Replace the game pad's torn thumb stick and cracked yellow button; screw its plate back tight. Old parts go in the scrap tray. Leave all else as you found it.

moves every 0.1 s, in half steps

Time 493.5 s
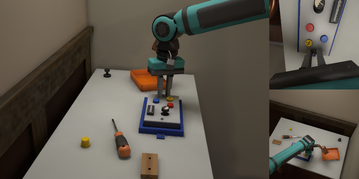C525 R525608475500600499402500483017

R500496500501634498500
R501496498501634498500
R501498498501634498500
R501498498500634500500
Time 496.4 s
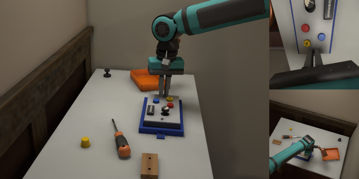C525 R525608476500600500402500478007

R502498497500366500500
R502498497500366500500
R502498497498366499500
R501498498498366499500
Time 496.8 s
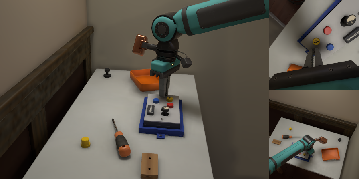C525 R525608476500600500450500414007

R501498498498366499500
R501498498499366502500
R501498498499366502500
R503498499499366502500
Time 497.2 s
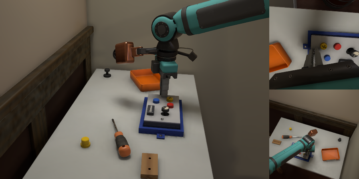C525 R525608475500600500529500404007

R503498499500366500500
R503498499500366500500
R501498498498366499500
R501498498498366499500
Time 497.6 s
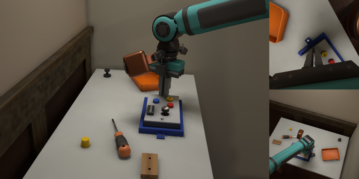C525 R525608475499600501590501457007

R501498498499368497500
R501496498501370498500
R501496498501390498500
R501496498500414500500
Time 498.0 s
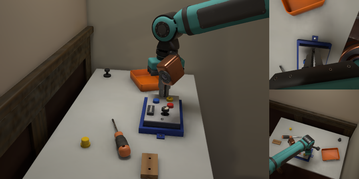C525 R525608475500600500594500533007

R501498498500450500500
hold
hold
hold
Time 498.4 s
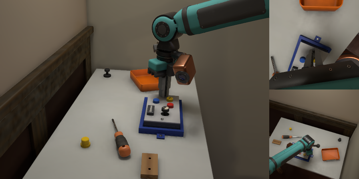C525 R525608475500600500585500553007

R503496499500500500510
hold
hold
R501498498
R501498498500504500500
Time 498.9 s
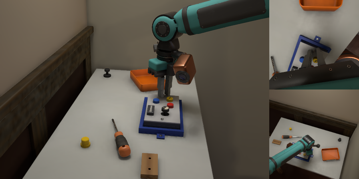C525 R525608475500600500585500553017

R501498498500524500500
R501496498500550500500
R501496498500584500500
R501494498500612500500
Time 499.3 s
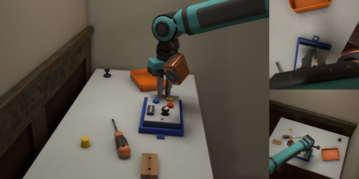C525 R525608475500600500595500530017

R501494498500628500500
R501494498502634501500
R501494498502634501500
R501494498502634501500
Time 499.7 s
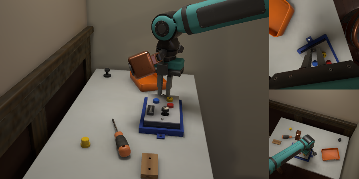C525 R525607475501600500588499453017

R501494498499634502500
R501494498500636500500
R501494498502636501500
R501494498502634501500
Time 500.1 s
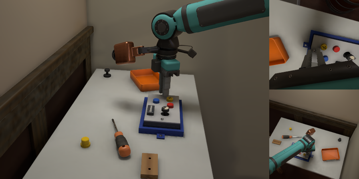C525 R525607475501600499524499403017

R501494498502634501500
R503494499500634500500
R501494498501634498500
R501494498501634498500
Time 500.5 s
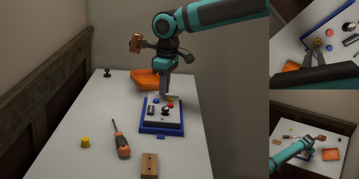C525 R525606475500600499445499416017

R501494498503634499500
R501494498502634501500
R501494498500634500500
R501494498500630500500
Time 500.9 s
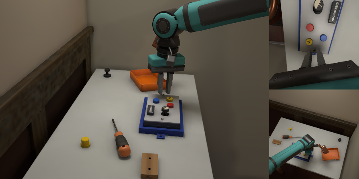C525 R525605475499600500401499483017

R501494498501612498500
R501494498501586498500
R501488491500554500500
R500482483498532499500
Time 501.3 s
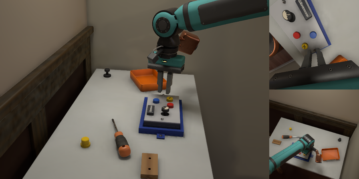C525 R525605475500600500409500541017

R498472460500526500500
R495466439500530500500
R493462421500538500500
R492462415500544500500
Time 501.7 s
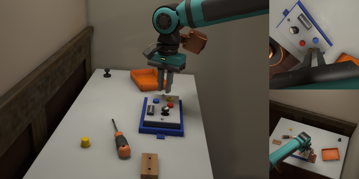C525 R524600466499600500418499557017

R492464412498546499500
R493466413498546499500
R492468415498544499500
R492472415500544500500
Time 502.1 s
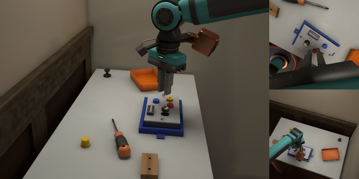C525 R523594451500600500437500578017

R493494418499542502500
R495520425499540502500
R496550445499530502500
R499566466498518499500
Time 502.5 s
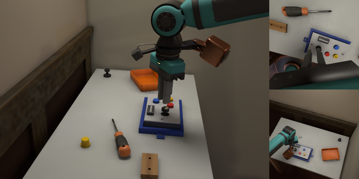C525 R521596438500600501458499591017

R500564486
R502548494
R501524498
hold
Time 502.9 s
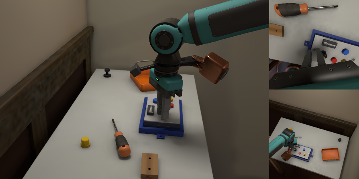C525 R521606436500600500461500592017

R502500501
R503498499
hold
R501498498500502500500
R500500500500508500500
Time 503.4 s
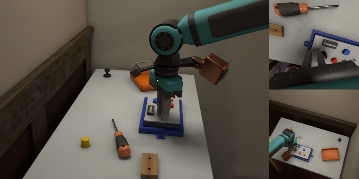C525 R521606436500600500461500592017

R500502500500516500500
R502506501500526500500
R503508499500534500500
R503508499500534500500
